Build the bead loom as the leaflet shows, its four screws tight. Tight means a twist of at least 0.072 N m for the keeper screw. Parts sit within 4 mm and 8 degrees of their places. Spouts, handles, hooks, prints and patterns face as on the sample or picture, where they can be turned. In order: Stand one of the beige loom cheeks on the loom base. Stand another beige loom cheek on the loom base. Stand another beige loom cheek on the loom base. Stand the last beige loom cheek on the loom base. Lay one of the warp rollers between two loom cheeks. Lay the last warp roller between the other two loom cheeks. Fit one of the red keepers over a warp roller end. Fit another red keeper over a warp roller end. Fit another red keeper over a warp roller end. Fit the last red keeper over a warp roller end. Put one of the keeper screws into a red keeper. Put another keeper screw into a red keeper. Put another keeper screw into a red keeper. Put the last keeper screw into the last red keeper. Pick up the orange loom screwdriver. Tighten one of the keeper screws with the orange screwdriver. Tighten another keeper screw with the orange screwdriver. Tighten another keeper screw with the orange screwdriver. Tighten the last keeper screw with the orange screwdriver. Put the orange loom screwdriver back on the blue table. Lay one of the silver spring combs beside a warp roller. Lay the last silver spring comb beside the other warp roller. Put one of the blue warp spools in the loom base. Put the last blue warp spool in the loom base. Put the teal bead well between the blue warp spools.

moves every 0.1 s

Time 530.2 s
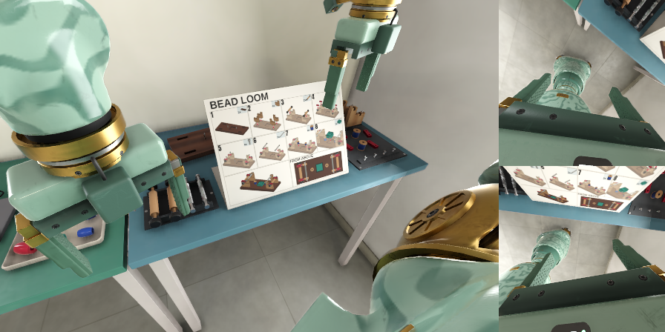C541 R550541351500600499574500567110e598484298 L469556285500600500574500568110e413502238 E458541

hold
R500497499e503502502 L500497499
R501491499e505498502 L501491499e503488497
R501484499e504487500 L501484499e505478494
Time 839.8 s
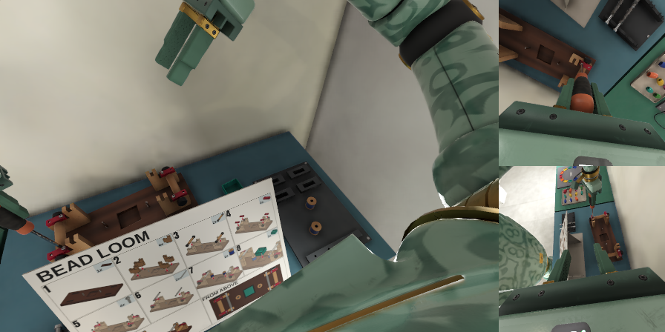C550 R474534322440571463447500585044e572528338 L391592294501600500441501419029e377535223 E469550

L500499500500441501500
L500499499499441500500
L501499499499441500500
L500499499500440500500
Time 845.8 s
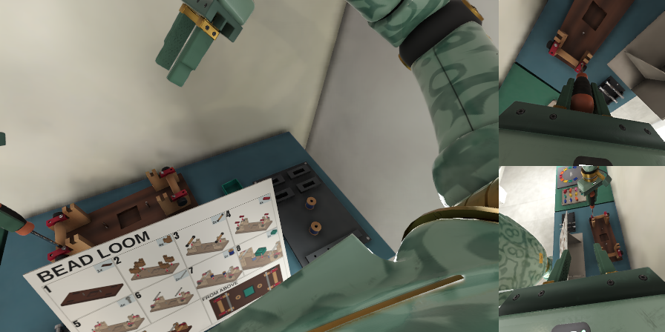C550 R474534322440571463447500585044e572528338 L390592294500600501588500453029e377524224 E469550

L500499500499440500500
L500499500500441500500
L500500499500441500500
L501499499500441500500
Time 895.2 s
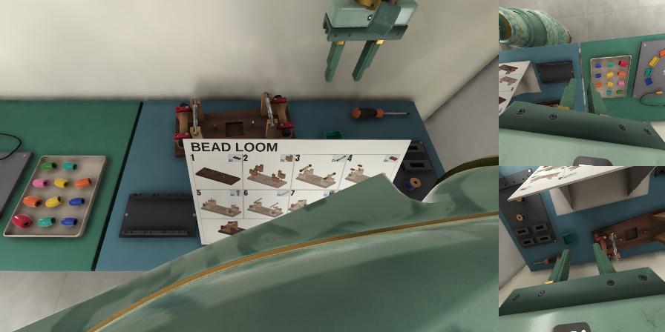C563 R548571336503600494400503496042e614530315 L401568274503600494405504531022e370522211 E477563

R551525514501500500500
R558530513
R560532511502500500500
R560534506
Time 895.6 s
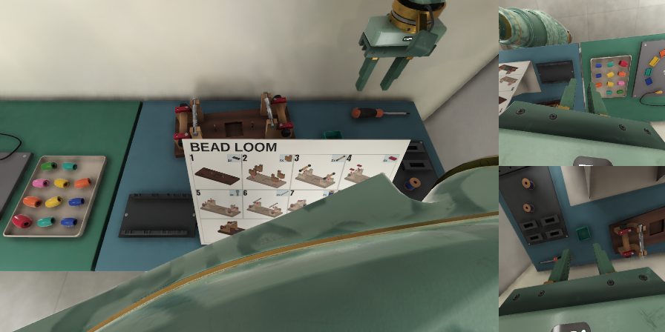C563 R570583342502600494400502497042e626530299 L401568274503600494405504531022e369522211 E477563

R559536499502500500500
R556538488502501501500
R551540477e514488459
R543540465502500500500e511489459
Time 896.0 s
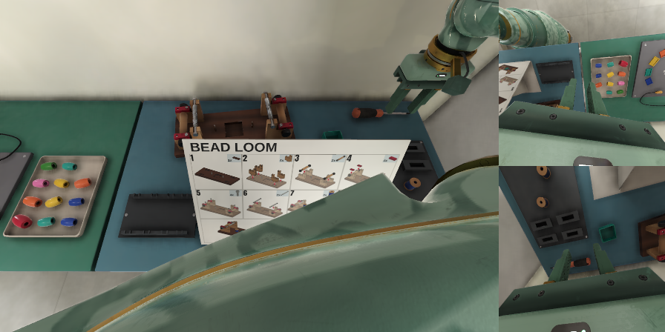C563 R594599337501600495400501498042e633525282 L401568274503600494405504531022e369522211 E477563

R534538456502500500500e509489458
R525536447e506488460
R518535443501500501500e503489463
R513534441501500501500e501491466
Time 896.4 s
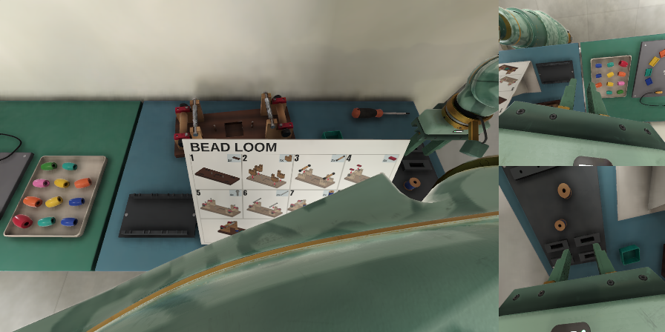C563 R605615317500600497400500498042e636520266 L401568274503600494405504531022e369522211 E477563

R510533442e500494470
R507532449501501500500e500499477
R504530458e500504487
R502524473e501506495
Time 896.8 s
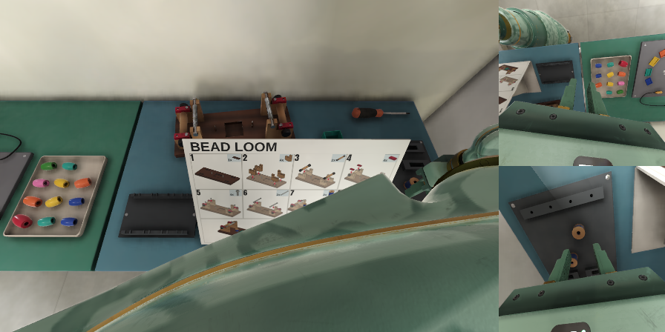C563 R609629296500600499400500499042e636519256 L401568274503600495405504531022e369522211 E477563

R501517486e501507501
R501509495
hold
R500500500
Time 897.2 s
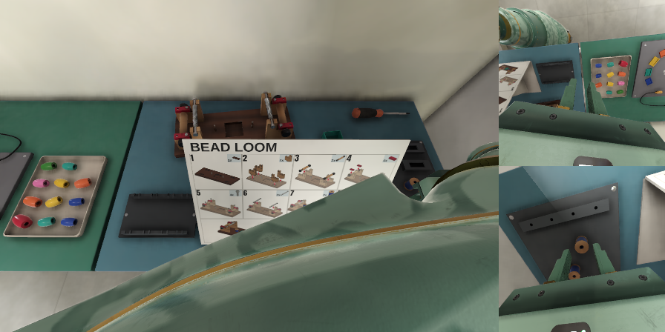C563 R609634292500600499400500499042e636521256 L401568274503600494405504531022e369522211 E477563

hold
R500501500
R501507500
R500514500
R500518500501499500500e500507521
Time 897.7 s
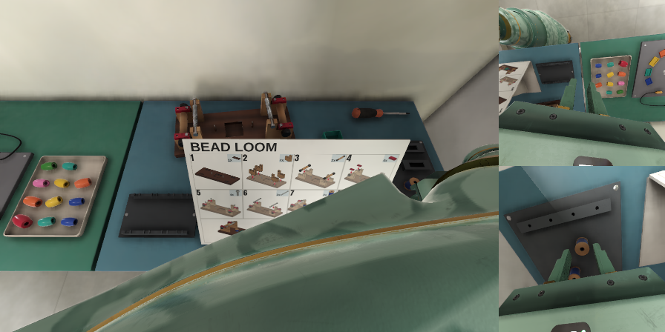C563 R609637292500600499400500499042e636523259 L401568274503600494405504531022e369522211 E477563

R500518500e499505526
R500514500e499504521
R500508500e499503513
R500503499
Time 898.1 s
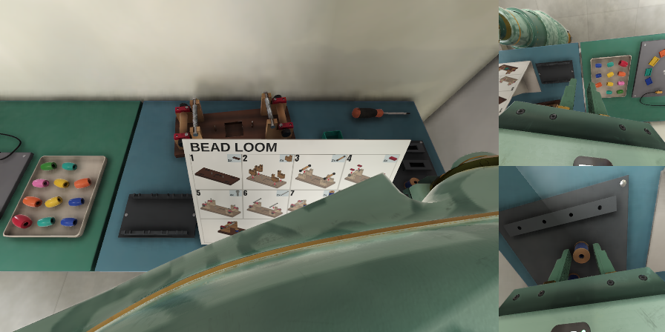C563 R609642292500600500400500499042e636525267 L401568274503600494405504531022e369522211 E477563

hold
hold
R500500500500500500460
R500500500500500500460
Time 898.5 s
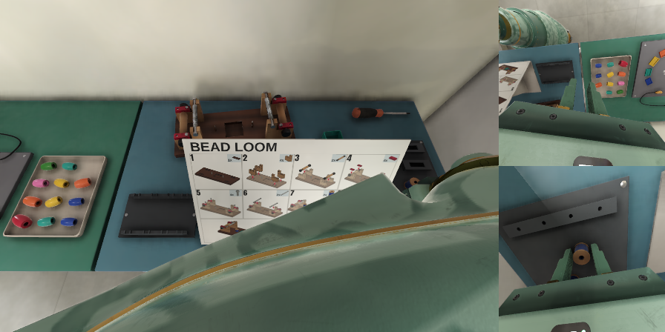C563 R609643292500600500400500499027e636525268 L401568274503600494405504531022e369522211 E477563

R500500500500500500465
hold
R500498501
R500488504
R500477511
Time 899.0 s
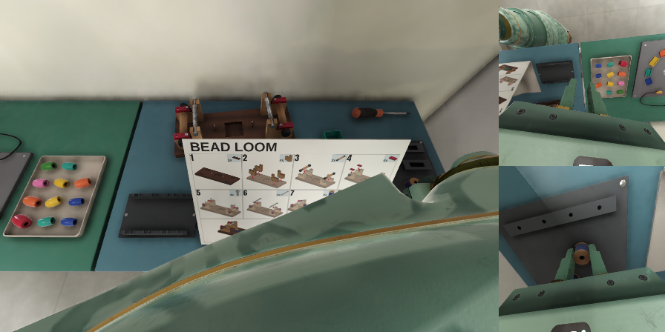C563 R609642292500600500400500499027e636523267 L401568274503600494405504531022e369522211 E477563

R498466526e499485492
R496460541e499488497
R492458552500499500500e499493506
R487460557500498500500e499502515
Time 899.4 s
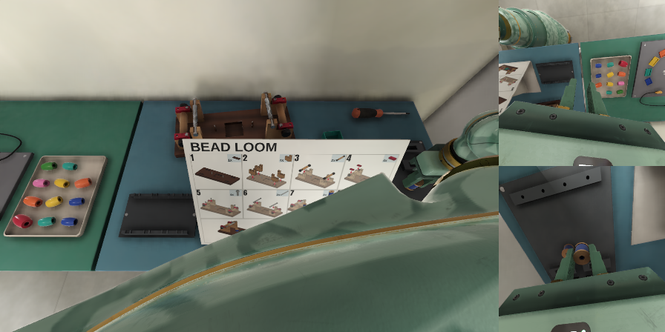C563 R607626308500600500400500498027e636519266 L401568274503600494405504531022e369522211 E477563

R479464558
R470467556500498500500
R458474550
R447481544500498500500
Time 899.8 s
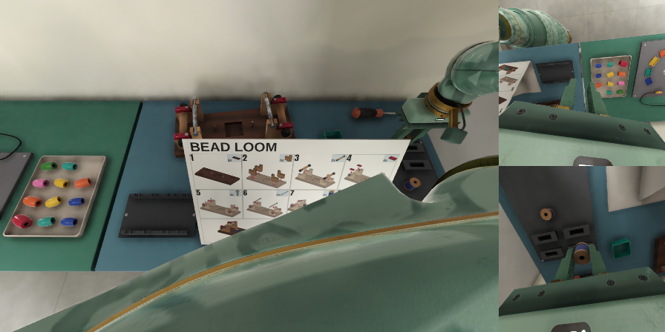C563 R598613328500600499400500495027e634523279 L401568274503600494405504531022e369522211 E477563

R439488535
R435493528500498501500
R432498522501498501500
R430500518
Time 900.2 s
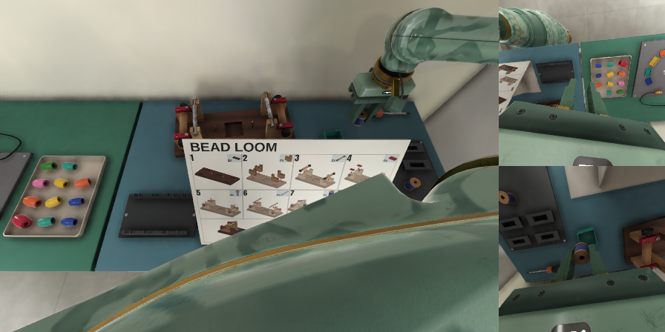C563 R573609341500600499400500493027e625534301 L401568274503600494405504531022e369522211 E477563

R429502515501498500500e458522551
R429503514
R430504513500498500500
R430506510500498501500
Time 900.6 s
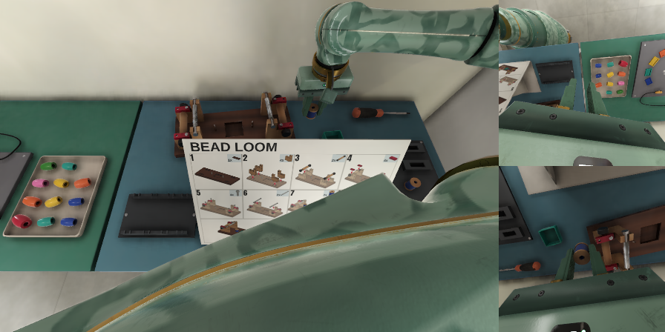C563 R543609348501600500400501490027e605543321 L401568274503600494405504531022e370522211 E477563

R430508509
R430509509501499501500
R430510509501498500500
R430512509
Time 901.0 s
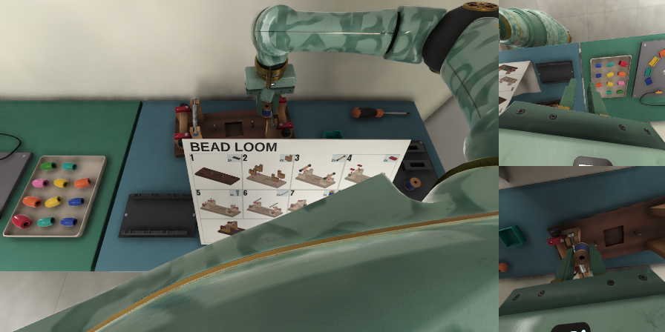C563 R511613352502600500401502487027e579549332 L401568274503600494405504531022e369522211 E477563

R431515508500499501500
R433519508500499501500
R442523507501499501500
R454525505
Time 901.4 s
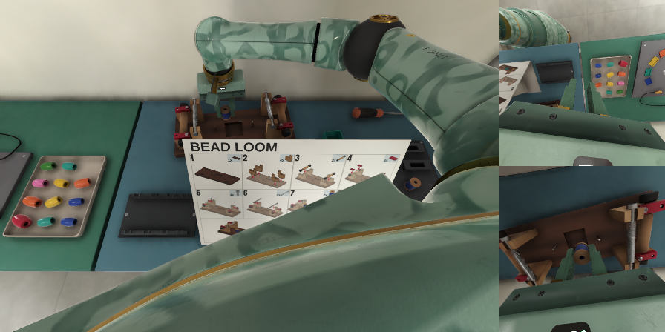C563 R483620355502600500401502486027e550554333 L401568274503600494405504531022e370522211 E477563

R472524503
R487519502
R497512501
hold
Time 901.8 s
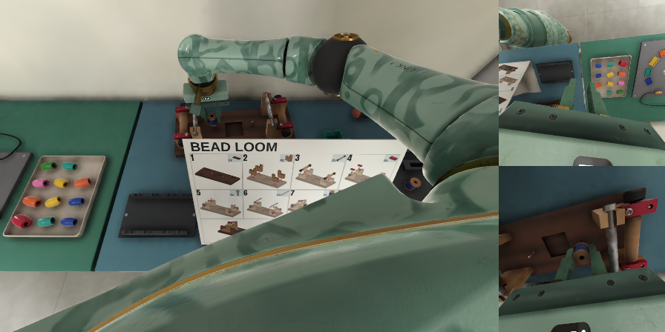C563 R475628356501600500401501486027e540558329 L401568274503600494405504531022e370522211 E477563

hold
hold
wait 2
R502500500
hold
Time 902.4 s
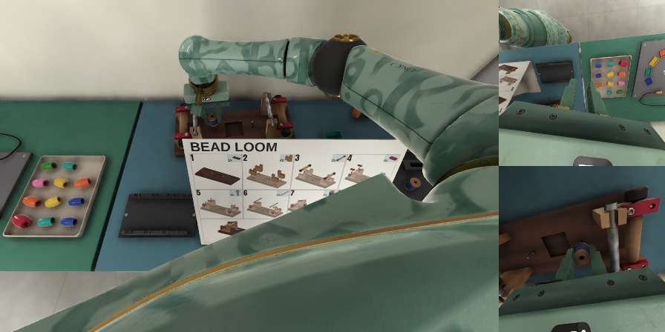C563 R475628356501600501401501486027e541559330 L401568274503600494405504531022e370522211 E477563

hold
hold
R500500499
R500503499
R501505499
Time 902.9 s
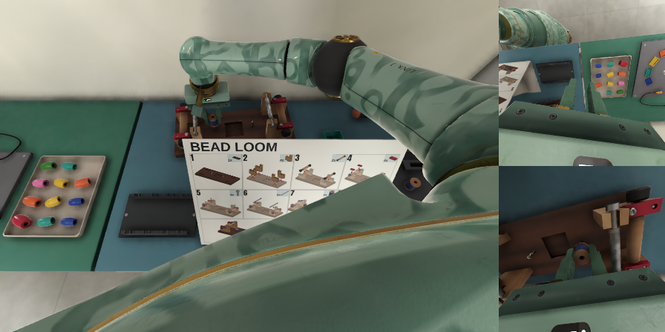C563 R475629356501600501401501486027e541559329 L401568274503600494405504531022e370522211 E477563

R501506499
R501505499
R500505500
R500505500
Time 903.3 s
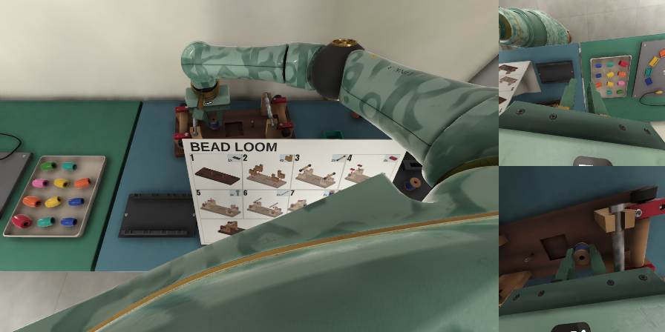C563 R475631356501600501401501486027e540560329 L401568274503600494405504531022e370522211 E477563

R500506500
R501506500
R501505500
R501505500
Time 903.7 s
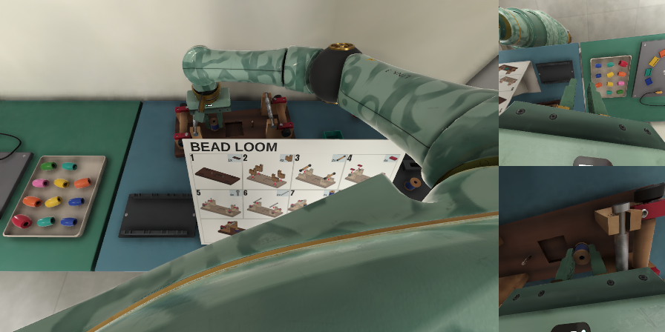C563 R475634356501600501401501486027e540561328 L401568274503600494405504531022e370522211 E477563

R501506500
R500506499
R500506499
R500505500
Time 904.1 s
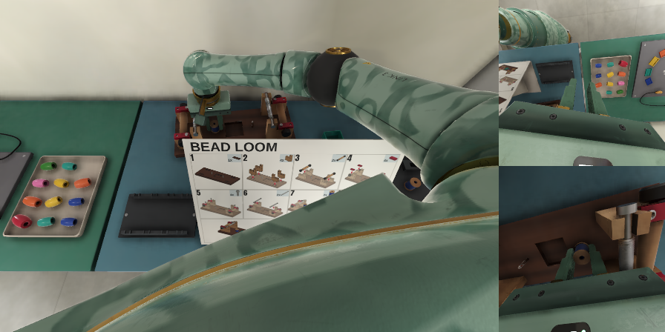C563 R475637356501600501401501486027e539563327 L401568274503600494405504531022e370522211 E477563

R501505500
R501504500
R501503500
hold
R501501500500499500500
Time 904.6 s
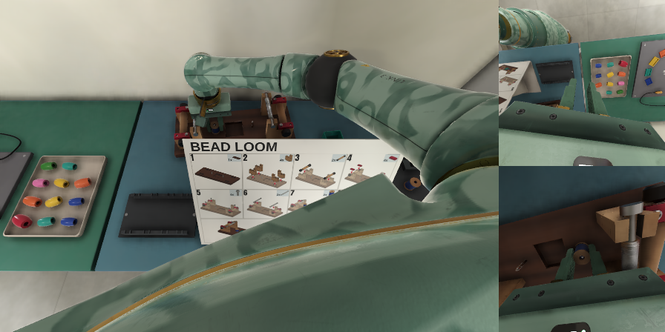C563 R475638356501600501401501486027e539563327 L401568274503600495405504531022e370522211 E477563

hold
hold
R500500500
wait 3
R500500500500500500515
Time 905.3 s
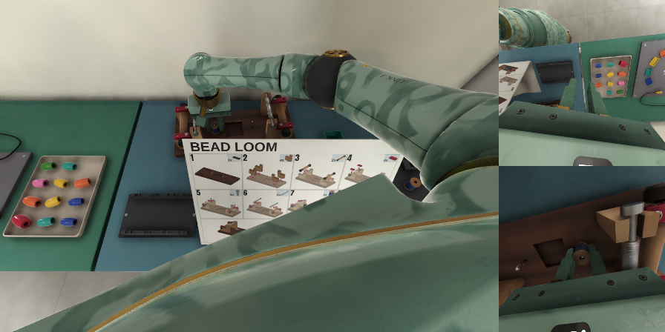C563 R475638356501600501401501485027e538563327 L401568274503600494405504531022e370522211 E477563

hold
hold
hold
R501497499
R501488499
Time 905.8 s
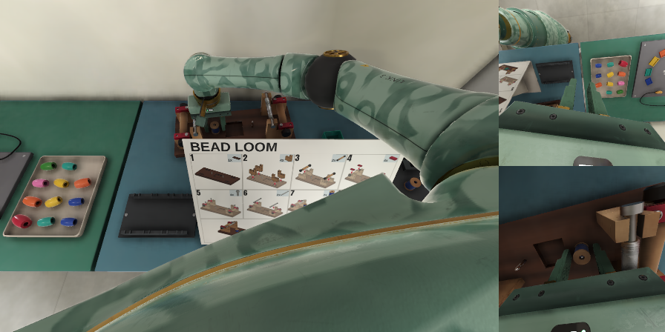C563 R475638356501600501401501485042e539563327 L401568274503600494405504531022e370522211 E477563

R502476500
R509461499500501500500
R522453497500503500500
R541456495500505500500
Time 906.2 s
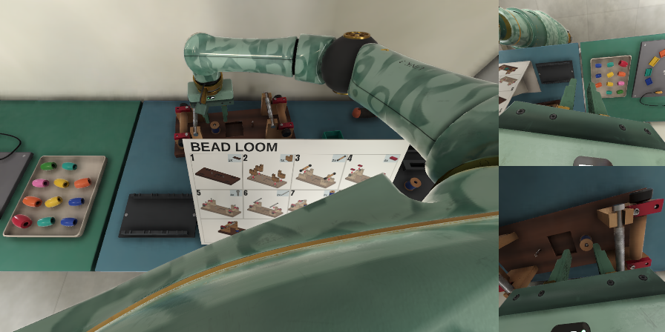C563 R480624356501600501401501487042e547557331 L401568274503600494405505531022e370522211 E477563

R558466493499506500500
R569478490499508500500
R572486488499509500500
R573494485499510499500
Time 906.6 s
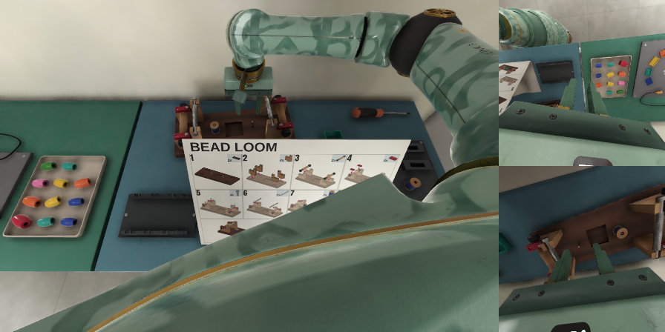C563 R505614352500600501400500497042e575551332 L401568274503600494405504531022e369522211 E477563

R573498484499510499500
R572501483499511499500
R572503482499511499500
R572506480499512500500
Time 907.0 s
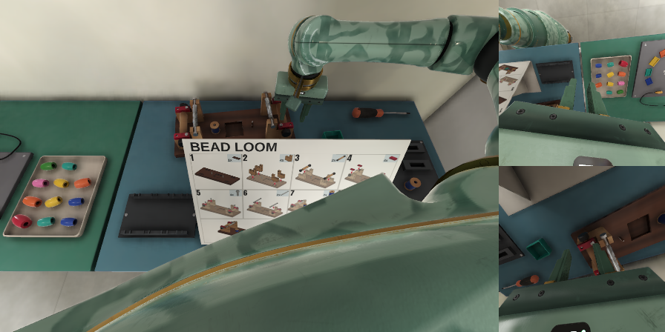C563 R535614346500600501401500512042e602546322 L401568274503600494405505531022e369522211 E477563

R571507478499512500500
R570508476499511499500
R569509474499511499500
R568510473499511500500
